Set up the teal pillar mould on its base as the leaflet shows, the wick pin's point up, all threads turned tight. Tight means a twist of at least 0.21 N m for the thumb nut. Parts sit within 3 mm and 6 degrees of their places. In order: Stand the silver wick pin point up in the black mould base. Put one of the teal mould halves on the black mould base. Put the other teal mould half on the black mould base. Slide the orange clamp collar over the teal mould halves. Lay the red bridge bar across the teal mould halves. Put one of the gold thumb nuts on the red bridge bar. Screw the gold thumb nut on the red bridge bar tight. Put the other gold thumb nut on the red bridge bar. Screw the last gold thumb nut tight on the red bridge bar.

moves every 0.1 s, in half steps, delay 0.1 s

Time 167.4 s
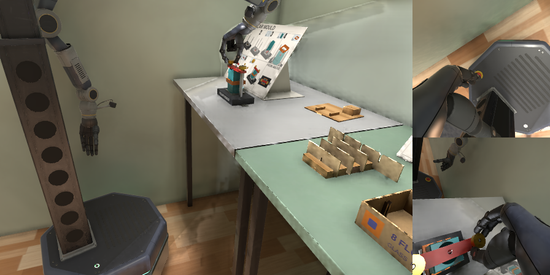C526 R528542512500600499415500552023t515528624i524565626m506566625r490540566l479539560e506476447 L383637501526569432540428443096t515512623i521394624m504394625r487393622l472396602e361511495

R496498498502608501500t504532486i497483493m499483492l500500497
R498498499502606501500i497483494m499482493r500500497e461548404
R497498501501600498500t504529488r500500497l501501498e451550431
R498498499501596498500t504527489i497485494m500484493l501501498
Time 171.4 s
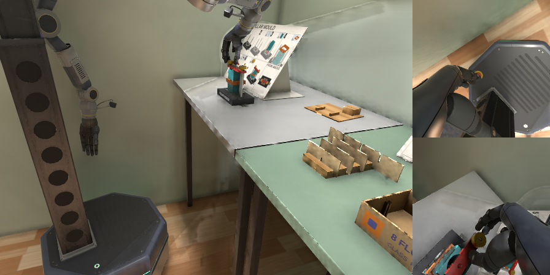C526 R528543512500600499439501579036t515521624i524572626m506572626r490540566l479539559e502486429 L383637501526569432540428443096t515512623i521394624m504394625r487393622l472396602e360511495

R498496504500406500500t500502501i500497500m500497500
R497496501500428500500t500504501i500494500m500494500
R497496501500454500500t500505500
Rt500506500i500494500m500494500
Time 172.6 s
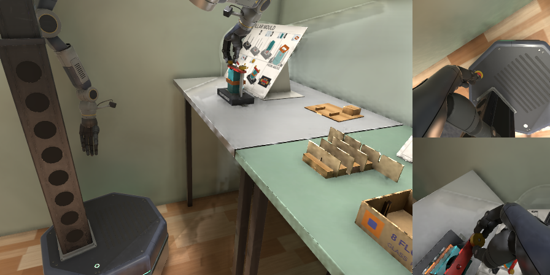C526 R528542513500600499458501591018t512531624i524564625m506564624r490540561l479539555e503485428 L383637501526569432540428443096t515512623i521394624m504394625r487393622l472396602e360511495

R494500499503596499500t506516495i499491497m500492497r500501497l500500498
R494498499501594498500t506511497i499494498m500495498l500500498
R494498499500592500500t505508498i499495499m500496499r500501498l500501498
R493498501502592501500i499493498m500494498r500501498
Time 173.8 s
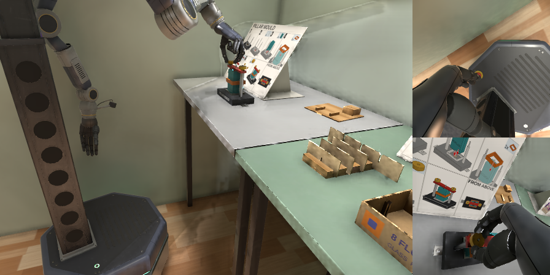C526 R527542513500600500596500472019t515530624i523565625m506563625r490543556l478542551e483504442 L383637501526569432540428443096t515512623i521394624m504394625r487393622l472396602e361511495

R496496503500556500500t501506499i499496499m500497499
R496496503500532500500t500499500i499500500m501500500
R497498501500500500500t500498500i500502500m501502500
R497498501501468498500t501497500i500503500m501503500
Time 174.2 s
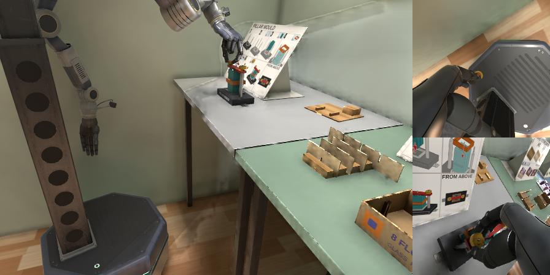C526 R527542513499600500581501441022t514529624i523566626m506565625r490543556l478542551e485499454 L383637501526569432540428443096t515512623i521394624m504394625r487393622l472396602e360511495

R497498501501436498500t501496500i500503500m500503500
R498498499500408500500t500494500i500505499m500505499r500499504l500499503e493526415
R499500497500394500500m500505499
R497500496500392500500t500497500i500502500m500504500r500498507l501498506
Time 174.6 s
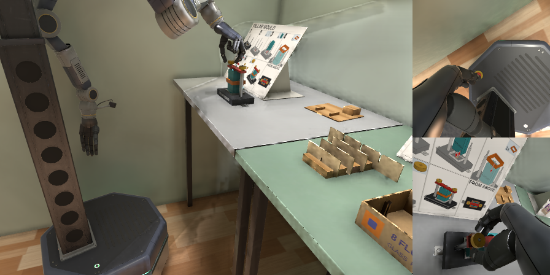C526 R527542513500600500600500492032t515524624i524571625m507570625r490542558l478541552e484504442 L382637501526569432540428443096t515512623i521394624m504394625r487393622l472396602e360511495

R497498496500392500500m500501501r500499504l501499503e489508415
R498498499502392501500l501498503
R499500497502396501500r500500502l501499503
R499500497502398501500r500500502e543462451
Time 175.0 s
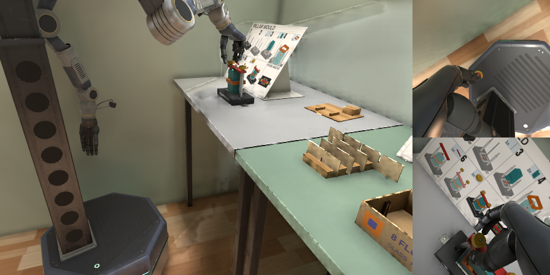C526 R527542513500600499573501568035t515522624i524572625m507572625r490541562l479539557e482505424 L383637501526569432540428443096t515512623i521394624m504394625r487393622l472396602e361511495

R502500496502402501500r500500502l500500502
R504498495502406501500r500500502
R502498496499406502500
R501496498499404502500
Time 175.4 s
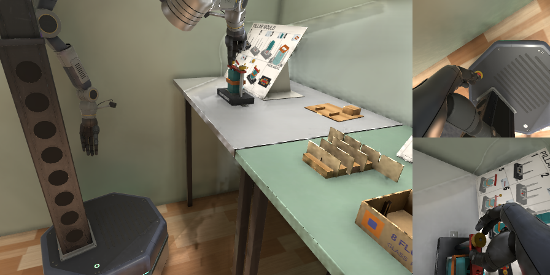C526 R527543512500600499508501600035t515522624i524572625m507572625r490540565l479539559e492496417 L383637501526569432540428443096t515512623i521394624m504394625r487393622l472396602e360511495

R500496500501400503500
R499496502502396501500
R501496503502394501500
R499496502502400501500
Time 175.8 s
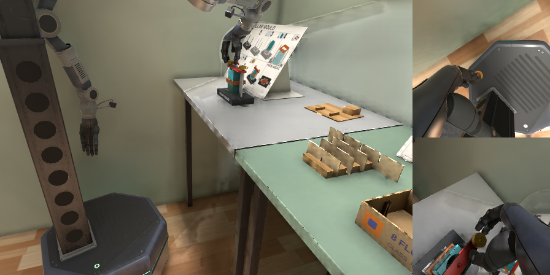C526 R528543512500600500436501577035t515522624i524572625m507572625r490540566l479539559e502486430 L383637501526569432540428443096t515512623i521394624m504394625r487393622l472396602e360511495

R499496502500410500500t500503500i500496500m500496500
R497496501500434500500t500504500i500495500m500495500
R497496501500458500500i500495500m500495500
Rt500503500i500495500m500495500
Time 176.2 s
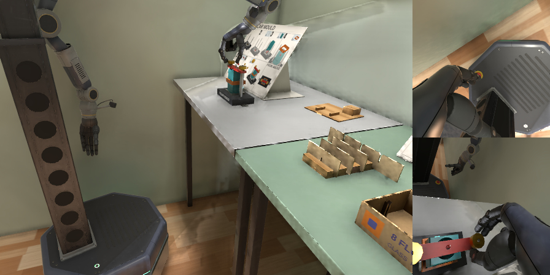C526 R528542513499600501404499528028t515525624i524568625m507568625r490540566l479539559e505475453 L383637501526569432540428443096t515512623i521394624m504394625r487393622l472396602e360511495

R499498497498502499500t500503500
Rt500503500
Rt500504501i500499500m500499500
Rt501512497i499493498m499492497r500500499l500500499
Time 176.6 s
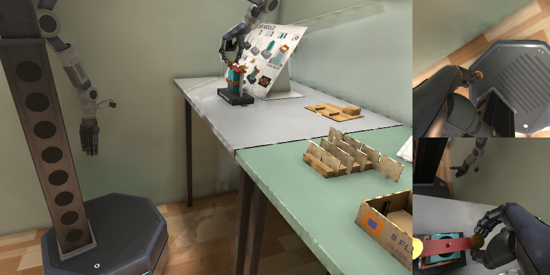C526 R528542513500600500403500526023t515527624i524565626m507565626r490540566l479539559e504473457 L383637501526569432540428443096t515512623i521394624m504394625r487393622l472396602e360511495

Rt503525491i498486495m499486494r500500497l501500498
Rt503527489i498485495m499485493l501501497
Rt502520493i498489496m500488495r500500497
R497500496t501516494i498491497m500489496r500500497l501500497
Rt501514496i499492498m500491497l500500498
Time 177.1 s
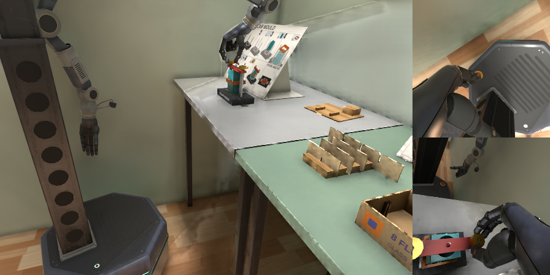C526 R528542513500600500404500526019t515530624i524563625m506564625r490540562l479540556e504473457 L383637501526569432540428443096t515512623i521394624m504394625r487393622l472396602e360511495

Rt501512496i499493498m500492497r500500497l500500498
Rt501507498i500496499m500495498l500500498
Rt501508498r500501497l500501498
Rt501511497i499495498m500493497l500501498
R500500496500516500500t502518494i498492497m499490496
R500500496501546498500t502519494i498491497r500501498l500501499e510526425
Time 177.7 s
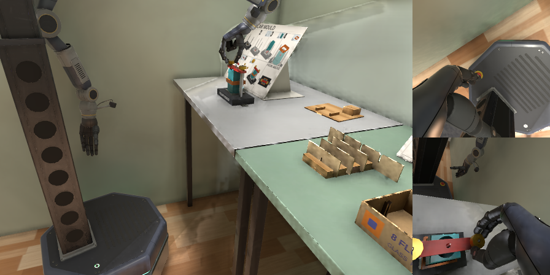C526 R528542513500600500404500526020t515528624i524563625m507564625r490541558l479540552e504473456 L383637501526569432540428443096t515512623i521394624m504394625r487393622l472396602e360511495

R500502496501576498500t503523492i498489497m499488495l500501499
R499502493500596500500t503525491i498487496m500486494
R499500493500606500500r499501499e473560384
R500502496500606500500t503523492
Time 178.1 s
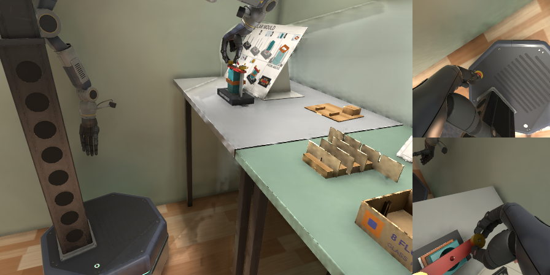C526 R528542513500600500429500570019t514530623i523563625m506564625r490542556l478541551e504482436 L382637501526569432540428443096t515512623i521394624m504394625r487393622l472396602e361511495

R498502495500604500500t503519494i499489497m499488496e448558423
R498500495501600498500t503517494i499491497m499489496r500501500e438560449
R498502495501596498500t502514496i499492498m500490497
R497502496500596500500t502511497i498493498m500491497
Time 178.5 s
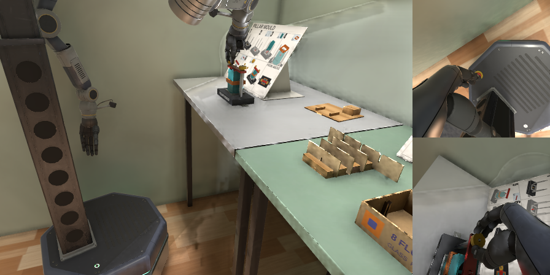C526 R527542513500600499499501600019t514531623i524563625m506565625r490543556l478541551e494495419 L383637501526569432540428443096t515512623i521394624m504394625r487393622l472396602e360511495

R497500496500596500500t502508498i498493498m500492497
R499500497500600500500t502507498i498494498m500493497
R499500497500604500500t501509498i499493498m500491497
R497500496498606499500t501512497i499492498m500491497
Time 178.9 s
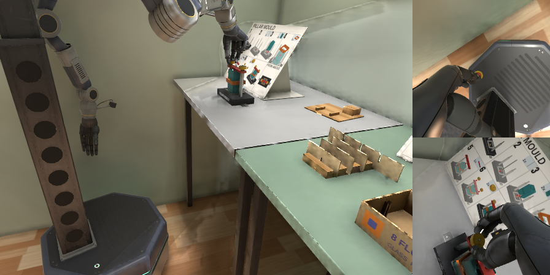C526 R527542513499600500566500575020t515530624i524564625m506565625r490543556l478542551e482505421 L383637501526569432540428443096t515512623i521394624m504394625r487393622l472396602e361511495

R496500498498608499500t501517495i498490497m500489496e504502572
R498500499498610499500t501516495i498490497
R499500497498610499500t500515495
R498500499499600497500t500514496i499492498m499491497e518472590
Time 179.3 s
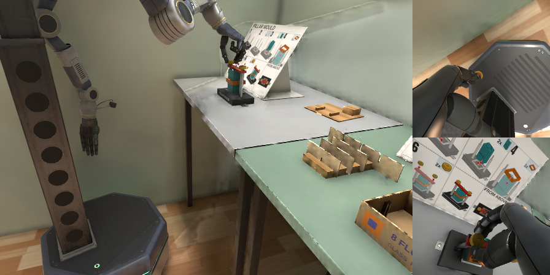C526 R528543513499600500600501504019t516529624i524563625m507564625r490543556l478542551e481506436 L383637501526569432540428443096t515512623i521394624m504394625r487393622l472396602e360511495

R498500499498584499500t500513496i499493498m499493497
R496498498500558500500t501506499i499497499m500497499
R497498496500532500500t501500500i500501500m501500500
R499500497500502500500t501498500i500502500m501501500
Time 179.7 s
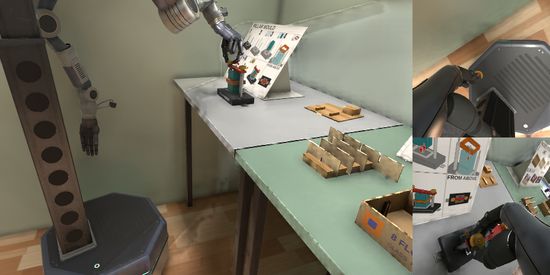C526 R528543513500600500583500444020t515529624i524563625m506564625r490543556l478542551e484501453 L383637501526569432540428443096t515512623i521394624m504394625r487393622l472396602e360511495

R499500497500472500500t500497500i500503500m500503500
R499500497500438500500t500496500i500504500m500504500
R499498497500408500500t500494500i500506500m500506500r500499502l500499502e491528414
R497498496502394501500i500505500r500500504l501497503
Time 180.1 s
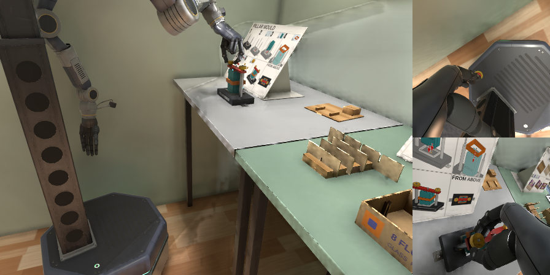C526 R528543513500600500592500461027t515525624i524566625m507567625r490543556l478542551e483503448 L382637501526569432540428443096t515512623i521394624m504394625r487393622l472396602e360511495

R496500498502392501500t500498500r500499504l501498505e480520407
R496500498500392500500m499501500r500497504
R498498499501392498500r500497504l500500502e499498427
R500498500503394499500i500501500r500499504l500500502
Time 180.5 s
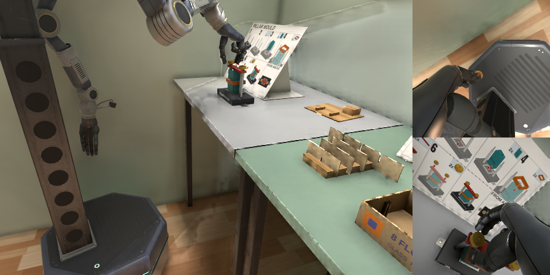C526 R527543512499600499591501541035t515521624i524571625m507572626r490541561l479539556e480507428 L382637501526569432540428443096t515512623i521394624m504394625r487393622l472396602e361511495

R501498498502398501500r500501503
R500498496502402501500r500500502l501500502
R502498496502404501500r500500502
R501498498501404503500l500500502
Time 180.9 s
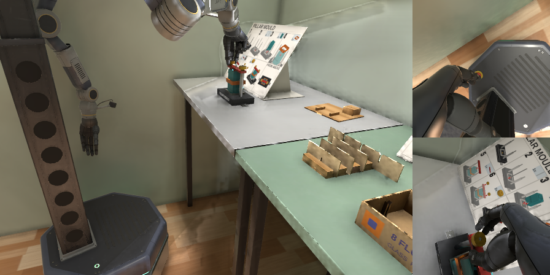C526 R527543512500600499536501593036t515522624i524572625m506572626r490540565l479539558e487501418 L383637501526569432540428443096t515512623i521394624m504394625r487393622l472396602e360511495

R500496500501404503500
R502496501502402501500l500500501
R502496501500396500500
R499496502500394500500
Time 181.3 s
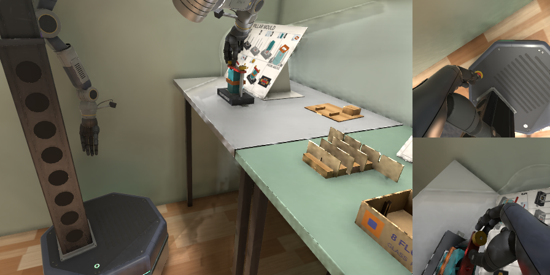C526 R528543511500600499464501593036t515522624i524572625m506572626r490540566l478539560e499490425 L383637501526569432540428443096t515512623i521394624m504394625r487393622l472396602e360511495

R498494504502400501500
R499496502502408501500t500503500i500497500m500496500
R497496501500430500500t500504500i500495500m500495500
R498496499500456500500m500495500
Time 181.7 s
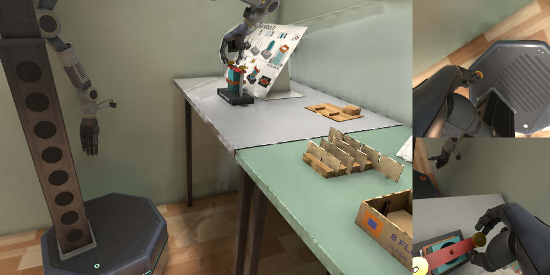C526 R528543512500600501409500542034t515522624i524572625m506571626r490540566l479539560e505477448 L383637501526569432540428443096t515512623i521394624m504394625r487393622l472396602e360511495

R499498497t499503500i500495500m500495500
R499500497498504499500t499503500i500496500
R500502496498532499500t500503500m500499499e509514451
R500500496499560497500t500503500i499500500
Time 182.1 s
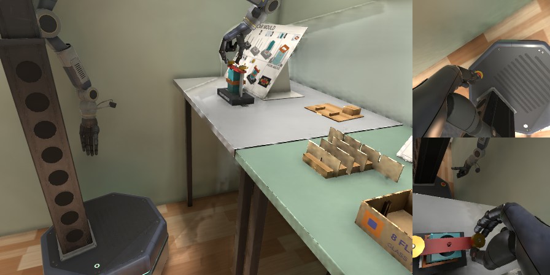C526 R528543512500600500403499526024t515526624i524566625m506566626r490540566l479539560e504474457 L383637501526569432540428443096t515512623i521394624m504394625r487393622l472396602e360511495

R498502495501586498500t501507498i499496499m500494498r500500499l500500499
R497500496502604501500t502521493i498489496m500486495r500500497l501500498
R499498497500610500500t504532486i498482494m499480492l501500497e463560390
R499498497501610498500m499480491r500500497
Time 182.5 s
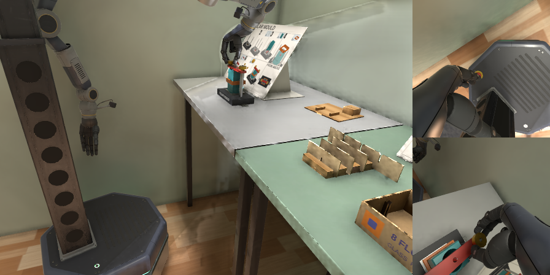C526 R528543512500600499435500576019t515531623i524564625m506567625r490540565l479539559e503485434 L383637501526569432540428443096t515512623i521394624m504394625r487393622l472396602e360511495

R501498498503604499500m499479491r500500497l501500497
R501498498503596499500t502526489i497485495m500480492r500500497
R501498498501594498500t501522492i497488496m499483494r500500497l501501498
R501498498500594500500t500517494i497490497m499486495r500500497l500500498
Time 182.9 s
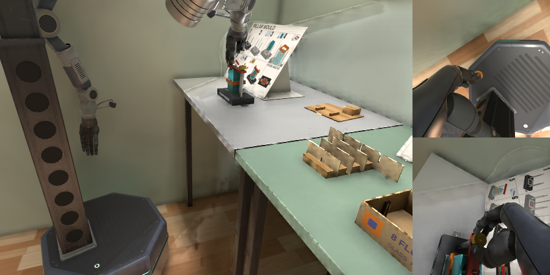C526 R527543512500600499506501600017t516532623i525563625m507566625r490540561l479539555e493495418 L382637501526569432540428443096t515512623i521394624m504394625r487393622l472396602e360511495

R501496498500594500500t500512496i498493498m499488496l500500498e457538513
R501496498501598498500t499508498i499495499m500491497r500501497l500500498
R501498498501602498500t499504499i499496499m500493498
R502498496499606497500t499504499i499497499l500501499e489514566
